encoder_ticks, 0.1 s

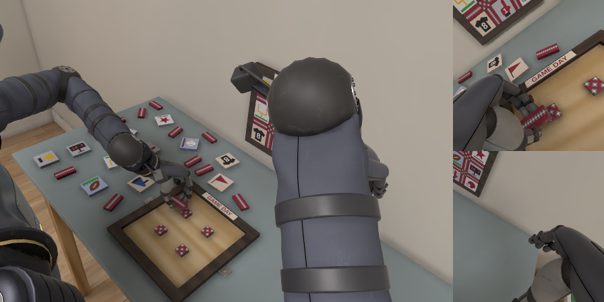R joints 119 71 -74 117 -89 98 -135, 437 -312 377, 0 0 -100, 100 0 0, 96, tips 15 -12 123, 21 106 124, 4 106 125, -13 107 122, -28 104 102. L joints 71 40 -93 129 31 -84 98, 449 77 36, 1 -13 -99, -100 -5 -1, 20, tips 15 -28 125, 24 -64 125, 7 -63 126, -10 -41 60, -22 -41 54. Torso joints 634. Camera 108 -479 721, 52 59 -62, 78 -62 7
3399,2861,1202,3380,1038,3165,516,96,15,-12,123,21,106,124,4,106,125,-13,107,122,-28,104,102,2859,2501,989,3513,2406,1094,3168,20,15,-28,125,24,-64,125,7,-63,126,-10,-41,60,-22,-41,54,634

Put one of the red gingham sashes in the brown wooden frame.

3399,2861,1202,3380,1038,3165,516,96,15,-12,123,21,106,124,4,106,125,-13,107,122,-28,104,102,2859,2503,990,3512,2407,1099,3167,6,16,-36,123,23,-61,125,7,-59,125,-10,-41,60,-21,-41,54,634
